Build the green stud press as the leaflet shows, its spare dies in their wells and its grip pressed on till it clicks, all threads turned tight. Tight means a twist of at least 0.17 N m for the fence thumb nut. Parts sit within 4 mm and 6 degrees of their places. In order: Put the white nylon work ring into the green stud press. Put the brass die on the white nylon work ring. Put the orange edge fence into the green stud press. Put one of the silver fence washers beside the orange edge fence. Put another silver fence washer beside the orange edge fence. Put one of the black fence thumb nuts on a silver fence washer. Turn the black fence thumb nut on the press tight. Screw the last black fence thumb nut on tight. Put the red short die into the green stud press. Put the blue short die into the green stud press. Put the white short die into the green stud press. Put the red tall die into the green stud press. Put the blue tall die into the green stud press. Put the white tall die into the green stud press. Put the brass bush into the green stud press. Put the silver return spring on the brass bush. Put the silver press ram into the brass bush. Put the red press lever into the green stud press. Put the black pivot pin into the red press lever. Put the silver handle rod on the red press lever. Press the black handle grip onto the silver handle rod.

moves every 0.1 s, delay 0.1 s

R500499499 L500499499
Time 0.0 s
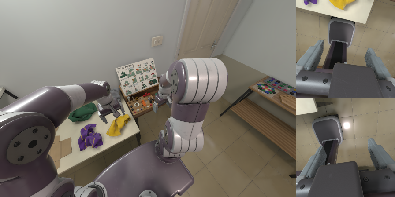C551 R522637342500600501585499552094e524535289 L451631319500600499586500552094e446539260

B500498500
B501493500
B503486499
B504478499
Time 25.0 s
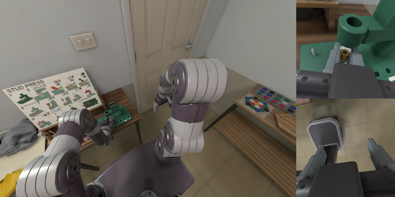C551 R522637342500600501585499552094e524535289 L422677345483538591598500518025e432586291

L480490482488499510500
L465487479478501516512
L454485473469505521500
L450485470463510521509
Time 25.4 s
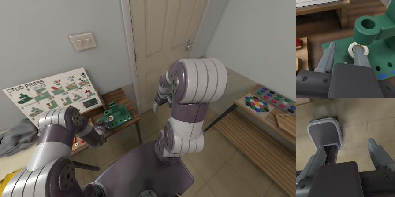C551 R522637342500600500585500552094e524535289 L410672336476557578596525512044e426570282

L450488468459515519500
L457492471462517514510
L467496476468517508500
L473498480473517504500
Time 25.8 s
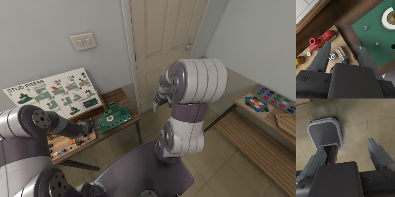C551 R522637342500600501585499552094e524535289 L393669324476585547587540472063e420556273

Re500501500 L476499482478514502500e484492504
Re500502500 L484499488487508501500e487494507
Re500502500 Le494497505
hold
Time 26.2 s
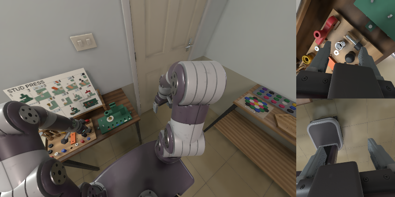C551 R522638342500600500585499552094e524536289 L387670319481593531582533453063e416555274

L499498500
hold
hold
Le496496506
L498499498499501501511
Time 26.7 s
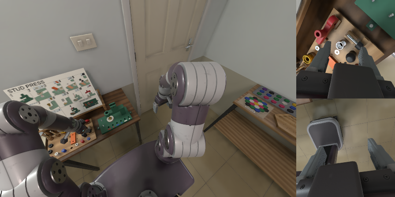C551 R522638342500600501585499552094e524536289 L386670320480593531582533453063e416555274

L494499496496503500500
L493501494495506498500e492501500
Re500499501 L493503493495508497500e491505497
L492502493495509496500
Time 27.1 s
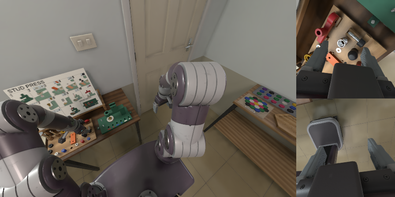C551 R522637342500600501585499552094e524536288 L384670318482595527580530447074e413555274

L491501493494508497500
L491502492493507498500
L490501492494507498500
L490501492494507498500
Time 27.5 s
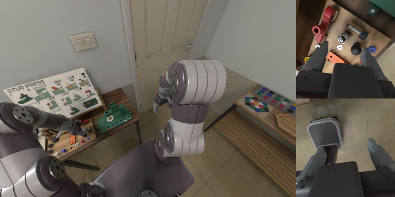C551 R522637342500600501585499552094e524536289 L380671315489597520574521436074e409557274

L490502491494508498511
L479506485492515494500
L465511477490523489506
L465515478492522490500
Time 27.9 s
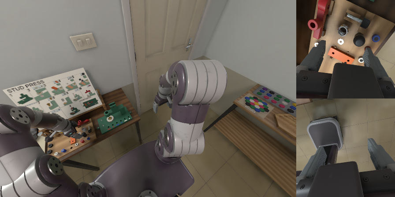C551 R522637342500600501585500552094e524536289 L373673311499599511562509422088e400562273

L476517484496515494500
L489512491499508498500
L497504496
hold
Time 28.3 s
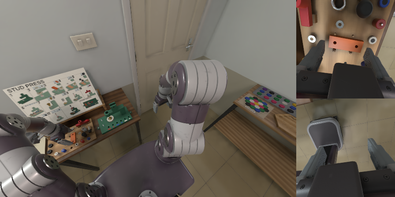C551 R522637342500600501585499552094e525536289 L364679305510599505546500411088e394569273

hold
hold
hold
hold
L502499500
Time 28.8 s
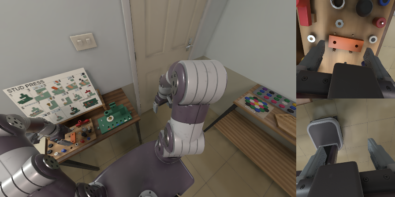C551 R522637342500600501585499552094e524536289 L364679305509599505546500411088e394569273

hold
hold
L500499500
hold
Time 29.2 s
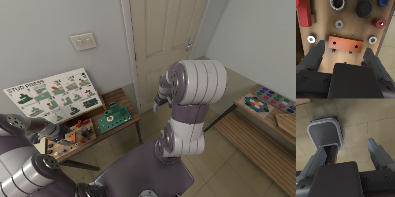C551 R522637342500600501585499552094e524536289 L364679305509599505546500411088e394569273

L500501499
L500506499
L500509499500500499500
L501509499
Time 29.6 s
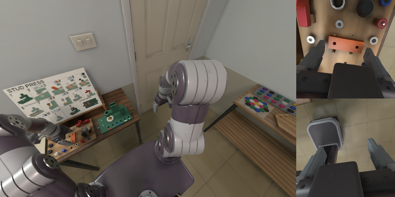C551 R522637342500600501585499552094e524536289 L364681305510599505546499411088e393571274

L501507499
L500506499
L500504500
hold
